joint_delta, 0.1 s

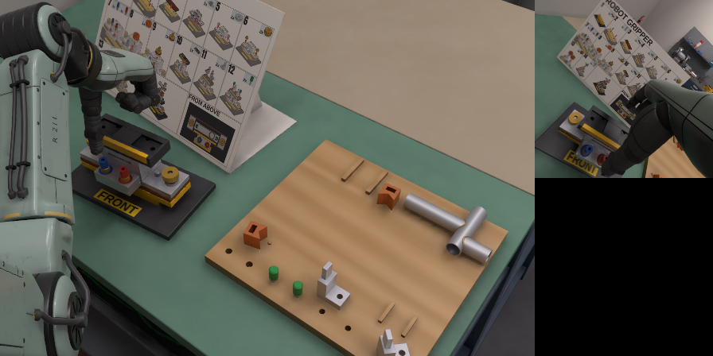R joints -28 18 100 -22 -88 32, 633 217 165, 0 -2 -100, 98 -18 0, 77, tips 20 -9 148, 20 121 149, 8 53 89, -14 49 79. Torso joints 807. Base. Camera 15 -265 819, 64 25 -73, 36 -93 -1

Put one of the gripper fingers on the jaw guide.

R520481533509492480485t500511500i500488500m500500500r500500500 B500500500
